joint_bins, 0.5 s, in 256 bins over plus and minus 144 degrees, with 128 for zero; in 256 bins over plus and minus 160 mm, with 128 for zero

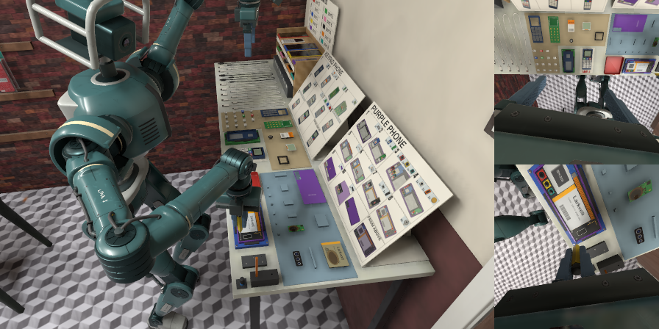R joints 93 55 -95 118 -90 87 156, 397 -214 97, 0 0 -100, 100 -5 0, 13. L joints 155 45 -123 93 -47 106 -139, 381 263 401, 0 0 -100, 0 -100 0, 110. Torso joints 387. Base. Camera 488 -760 776, -9 75 -65, 99 11 -2

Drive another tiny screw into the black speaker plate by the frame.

127 128 130 128 128 129 92 0 128 128 128 128 128 128 128 255 128 128 128 128
